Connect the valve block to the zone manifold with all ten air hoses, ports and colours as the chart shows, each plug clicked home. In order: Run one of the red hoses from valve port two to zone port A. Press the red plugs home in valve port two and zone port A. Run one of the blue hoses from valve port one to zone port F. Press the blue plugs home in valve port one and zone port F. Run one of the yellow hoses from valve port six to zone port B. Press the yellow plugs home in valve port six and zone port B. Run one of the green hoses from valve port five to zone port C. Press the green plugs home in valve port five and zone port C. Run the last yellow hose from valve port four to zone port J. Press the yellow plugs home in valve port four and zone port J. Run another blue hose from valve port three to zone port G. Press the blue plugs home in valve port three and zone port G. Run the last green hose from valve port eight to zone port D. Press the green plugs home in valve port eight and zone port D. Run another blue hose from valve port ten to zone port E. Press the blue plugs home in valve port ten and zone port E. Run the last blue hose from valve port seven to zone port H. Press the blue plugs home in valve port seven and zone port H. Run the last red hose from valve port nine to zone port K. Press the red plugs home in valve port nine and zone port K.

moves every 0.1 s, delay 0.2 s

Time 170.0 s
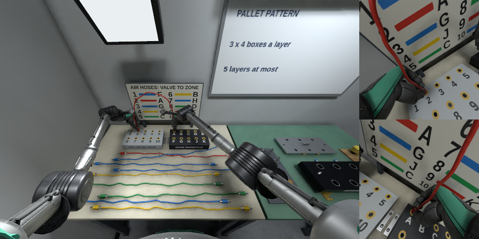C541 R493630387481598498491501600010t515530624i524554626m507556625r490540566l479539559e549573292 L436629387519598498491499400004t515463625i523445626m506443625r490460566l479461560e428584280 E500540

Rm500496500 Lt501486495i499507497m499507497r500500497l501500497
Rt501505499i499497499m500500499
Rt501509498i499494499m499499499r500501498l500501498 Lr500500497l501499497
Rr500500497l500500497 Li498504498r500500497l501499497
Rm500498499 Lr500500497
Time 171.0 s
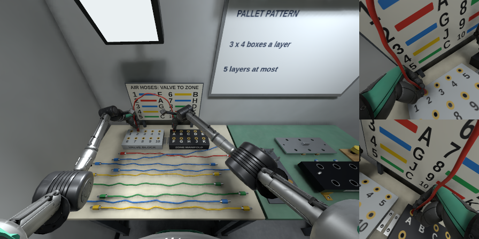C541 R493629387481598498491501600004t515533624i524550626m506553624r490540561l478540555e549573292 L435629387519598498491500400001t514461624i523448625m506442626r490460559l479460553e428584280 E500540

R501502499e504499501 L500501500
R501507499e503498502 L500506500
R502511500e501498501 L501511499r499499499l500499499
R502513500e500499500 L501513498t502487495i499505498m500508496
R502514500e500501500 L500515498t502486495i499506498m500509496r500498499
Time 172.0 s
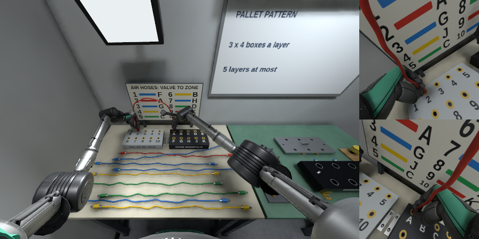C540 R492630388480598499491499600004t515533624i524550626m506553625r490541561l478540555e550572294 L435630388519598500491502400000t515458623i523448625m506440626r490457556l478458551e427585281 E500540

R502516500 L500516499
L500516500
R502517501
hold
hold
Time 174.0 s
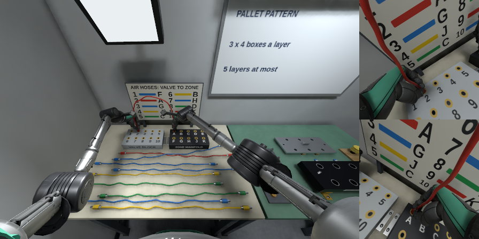C541 R493631388481598498492501600005t515531625i524550625m507553625r490541561l478540555e551571294 L436631386519598496491498400005t515462623i523444625m506440625r490459560l479460555e428584280 E500540

Rt500494500i500508500m500507500r500500501l500500501 Lt500504500i500496500m500498500r500501503
R500497499i500515499m500509500r500500502l500500502 Li500500501r500500501
Rt500498500i500517499l501499503 Lt500499500r500500501
Rt500502500i500509499r500500502
R500500500t500504500i500502500r500500502l500499502 L500500501
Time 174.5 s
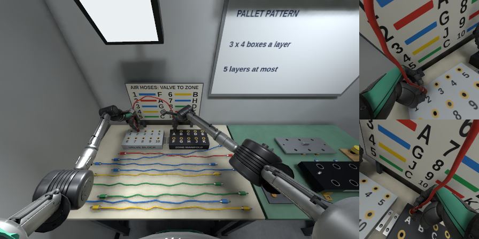C541 R493630387481598498492501600022t515525625i524562625m507563625r490541563l478540557e551571294 L435629387519598496491497400020t515471624i524436626m507436625r490460566l479461559e427583281 E500540

Rl500500502
Rr499500502
Rt500501500
hold
R500502500
R499504499
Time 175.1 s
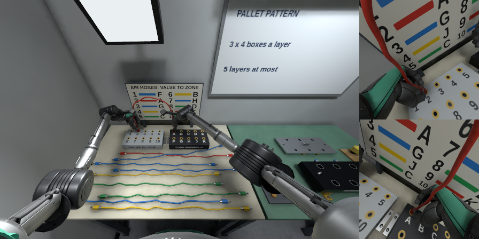C541 R493630387481598498492501600020t515529625i524564625m507564625r490541565l479539560e552571293 L435629387519598496491497400019t515470624i524436626m507436625r490460566l479461559e428583281 E500540

R499504499
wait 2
Rt500501500i500501501m499499500
Rt500506500i500496501m499495500
Ri500496500
Rt500506500i500493500m500495500
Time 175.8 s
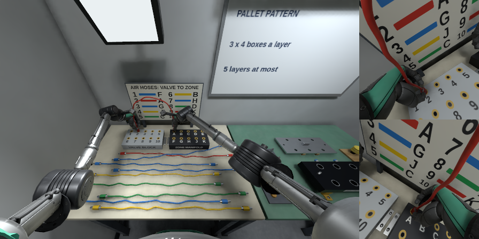C541 R493631387481598498492501600019t515530625i524565626m506563625r490541566l479539560e551571293 L435629387519598496491497400019t515470624i524436626m507436625r490460566l479461559e428583281 E500540

Rt500500499i500493500m500495500
Rt500499499i500494500m500495500
Ri500493499m500494499
Rt500501500m500497500
Rt501507499i499497499m500499499l500500499
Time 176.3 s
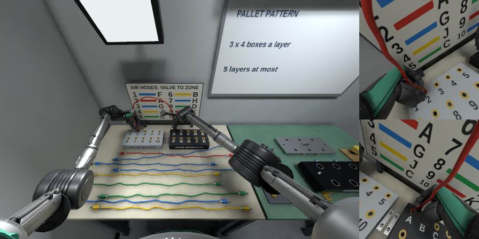C541 R493631387481598498492501600008t515532624i524555626m506555626r490541566l479539560e551571293 L435629387519598496491497400019t515470624i524436626m507436625r490460566l479461559e428583281 E500540

Rt501509498m500499499r500500498l500500498
Rt501510498i499497499m500497498r500500497l500500497
Rt501508498
Rr500500498l501501498
hold
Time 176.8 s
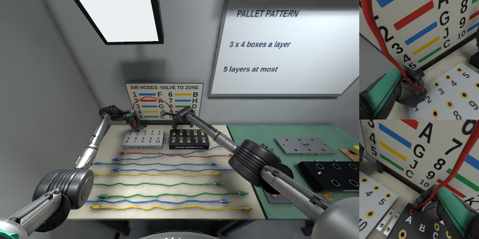C541 R493631387481598498492501600004t515534624i524553625m506553625r490541563l478539557e551571293 L435629387519598496491497400019t515470624i524436626m507436625r490460566l479461559e428583281 E500540

Rr500501499
hold
R500503500
R501508500
R501511500
R501513499
R501514498
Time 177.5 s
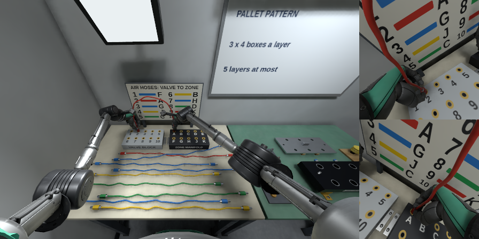C540 R493631388481598499492500600004t515534624i524553625m506553625r490541562l479540556e550571294 L435629387519598496491498400019t515470624i524436626m507436625r490460566l479461559e428583282 E500540

L500501502499500500500
R502515497
L499501502
R501516497
R501516498
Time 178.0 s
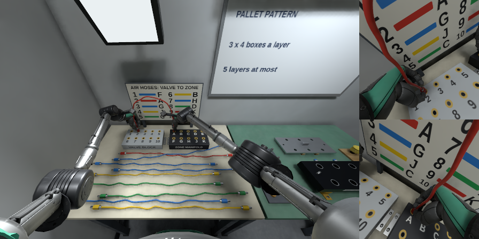C540 R493631388480598499492499600004t515534624i524553625m506553625r490541562l479540556e551572294 L435629387519598495491497400019t515470624i524436626m507436625r490460566l479461559e428583282 E500540

R501516499
hold
hold
R501511500r500500499l500500499
R501506500
R501501500r500500498
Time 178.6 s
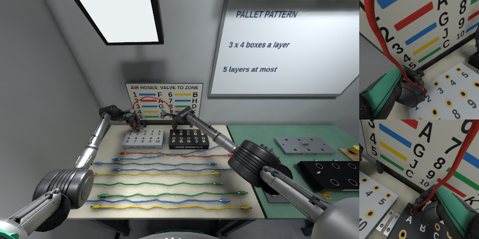C540 R493631388481598499492499600004t515534624i524553625m506553625r490541562l479540556e550572294 L435629387519598495491497400019t515470624i524436626m507436625r490460566l479461559e427583282 E500540

R501497500l500500499 L500501502
R501496500r500501498l500500498
Rt500506499m500498500
hold
Rl501500500
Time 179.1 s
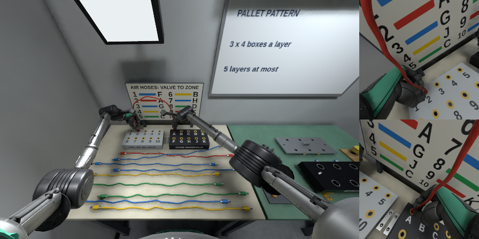C541 R493631387481598498492501600003t515535624i524553626m506553625r490542559l478540554e552572293 L435629387519598495491497400019t515470624i524436626m507436625r490460566l479461559e428583281 E500540

Rm500498499r500500501 Li500501499
Rt500503499i499500499m500501499r500500502l501500502 Lm500501500
Rt500499500i500505500m500507500r500499505
Rt500496500i500510500m500510500r500500504l500499505
hold
R500500500t500497500m500505500r500500502l500499504
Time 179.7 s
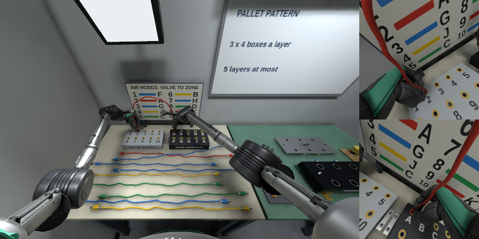C541 R493630387481598498492500600010t515533625i524558625m506558625r490541563l479540556e552572293 L435629387519598495491497400018t515470624i524437625m507437625r490460566l479461559e428583281 E500540

hold
hold
Rr500499501
R502498500 L497497500
R506495500r500499501 L494495500
R511491500500500499500 L490491500
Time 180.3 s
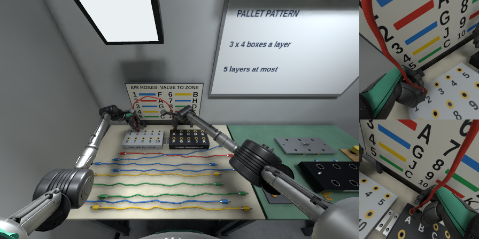C541 R494630387481598498492501600018t515530625i524563625m506563625r490541565l479539560e552571293 L435629387519598495491497400018t515470624i524437625m507437625r490460566l479461559e428583281 E500540

R514488497 L487487497500500501500
R512486487500500498500 L488485487500500503500
R510486475500500497500 L490488474500500504500
R506490461500500496500e532514487 L494491460500500504500
R503494450499500496500 L497494450500501504500
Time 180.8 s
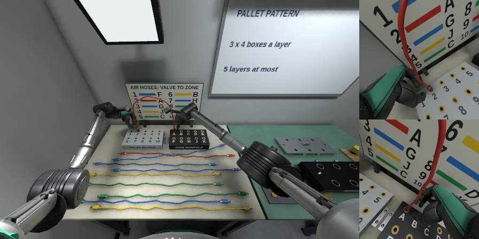C541 R499625384484599498492500600018t515530625i524563625m506563625r490540566l479539560e562575291 L430624383516599495491497400018t515470624i524437625m507437625r490460566l479461559e423586276 E500540

R501497443499500495500 L499497444499501504500
R501499442499500495500 L499499443499500504500
R506502444499500496500 L496502445499500503500
R512505447499500497500 L493505447499500503500
R521508451499501498500e532507476 L488508450499499502500
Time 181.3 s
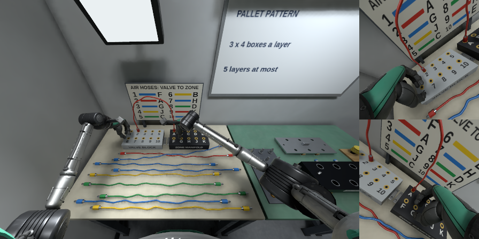C541 R501622358491600499492501600018t515530625i524563625m506563625r490540566l479539560e577583281 L428621357509600496491497400018t515470624i524437625m507437625r490460566l479461559e416596252 E500540

R528511453499502498500e536504473 L484511453500498501500
R533513455e538501470 L481513455500498501500
R534514455499502499500e538498467 L480513455
R535514456499502499500 L479513456500499501500
R535514456499502499500 L479513456500498501500e506494454
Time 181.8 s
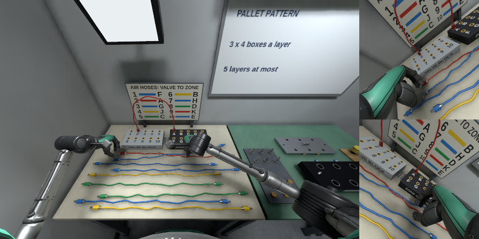C541 R514627333494600499495501600018t515530625i524563625m506563625r490540566l479539560e595585265 L420626332506600497494498400018t515470624i524437625m507437625r490460566l479461559e413598226 E500540

R535514456499502499500 L480514456500498501500
R535514456499502498500 L480514457500498501500
R533513458 L481513458500498501500
R530512461500501499500 L482511462500498501500
R523509470 L486509471
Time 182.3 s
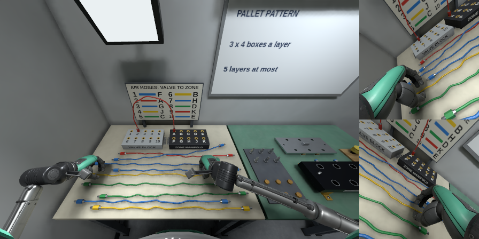C541 R532634310496600498499501600018t515530625i524563625m506563625r490540566l479539560e614577247 L409633310504600499498499400018t515470624i524437625m507437625r490460566l479461559e417593202 E500540

R516506480500501499500 L490507481
R508503491 L495504491
L498502497
R500500500499500500500 L500500500
R500500500
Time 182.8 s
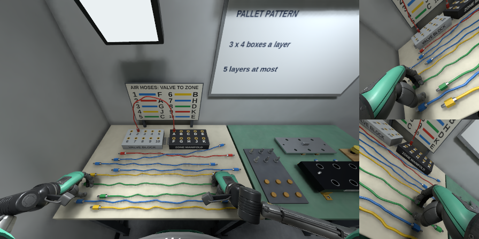C541 R541637299497600499500501600018t515530625i524563625m506563625r490540566l479539560e620569240 L404637298504600499499499400018t515470624i524437625m507437625r490460566l479461559e419589194 E500540

hold
R500501499 L500500499
R500505493 L501504492500499500500
R499510486 L501509485
R499515482 L502514481
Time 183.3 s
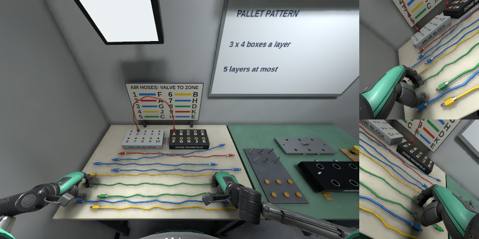C541 R541638297497600498500502600018t515530625i524563625m506563625r490540566l479539560e620570240 L404637297504600498499498400018t515470624i524437625m507437625r490460566l479461559e420589192 E500540

R499519482 L502516483
R500519489 L501518489
R500517496e497504500 L500517496
R500512500 L500512500
R500507501 L500507501
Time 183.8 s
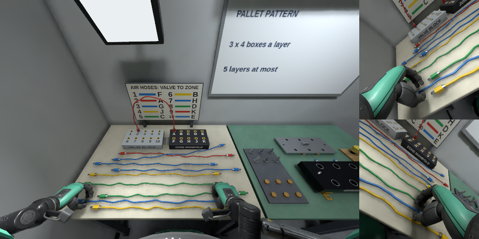C541 R541647291497600498500502600018t515530625i524563625m506563625r490540566l479539560e619572237 L404646291504600499500499400018t515470624i524437625m507437625r490460566l479461559e424587188 E500540

R501507500 L500504501
Rt501501500
L500500501499500501500
Rm500501501
Rt502501500
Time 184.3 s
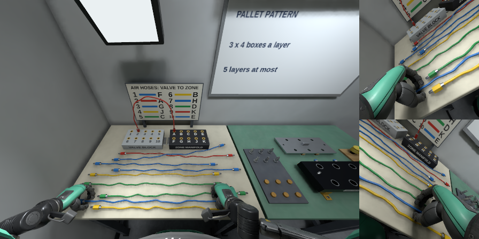C540 R541647291496600498500502600018t514530625i524563625m506563625r490540566l479539560e619572238 L404648291503600498500498400018t515470624i524437625m507437625r490460566l479461559e424587188 E500540

hold
Rt502502499 Lm500499501
hold
L500500501
Rt502502500
R501506499499501500500t502502500m501503501
Ri500502501m501503502 Lm499498500
hold
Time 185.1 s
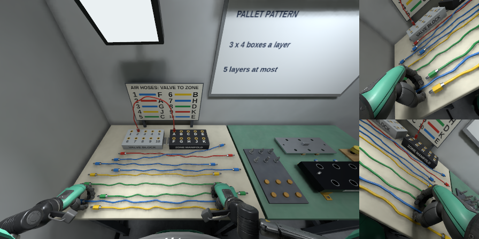C541 R541647292497600499500501600017t515530624i524562625m506562625r490540566l479539560e619572238 L404648291503600498500498400018t515470624i524437625m506437625r490460566l479461559e424587188 E500540

R501505499i500502501m500503502 L500501501
R501503499t501501501m500504502 L500503501m500499501
Rt500500501i500503501 L500503501
R501503500t499499501 Lt500497499m501500500
Rt498498500m500504502 Lt500492498i499502499m500502499r500500498l500499498
Lt500491498r500500497l501500497
R501503500i500503500 Li499503500
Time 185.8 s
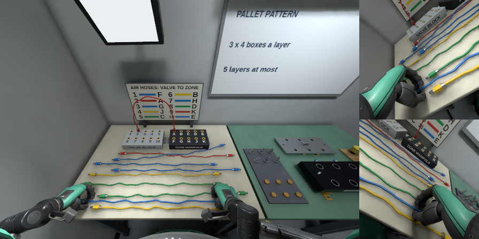C541 R541647291496600499501501600016t517532625i523563626m506563625r490540566l479539560e619572237 L404648291503600498500498400017t515470624i524438625m506437625r490460566l479461559e424588189 E500540

Rt499505500i500495500m500496501 Lt500496499i500502500m500502500r500500497l501500497
Rm500496500 Lt500497499i500502500r500500497
Rt500506500m500495500 Li500502500m500502500l500500498
Rt500505500i500493500m500495500 Lt500498500i500502500r500500497l500500498
Rt500506500m500495500 Ll500500498
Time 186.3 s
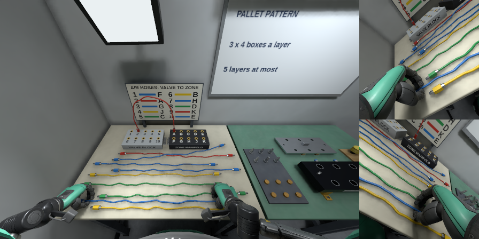C541 R541647291496600499501501600010t515534625i524560626m506560625r490540566l479539560e619572237 L404648291503600498500498400005t515461622i523440624m506440624r490460561l479461555e424588188 E500540

Rt500506499i500493499m500495500 Lt500498500i500502500m500502500r500499497l500499498
R500500500500500500500t500506500i500492499m500494500 L500500500500500500500t500498500i500503500
Rt500508499i500492498 Lt500497499m500503499r500499498l500499499
Rt500504499i499492498m500493499 Li500503499r499499498l500499499
Lt500496499m500503499
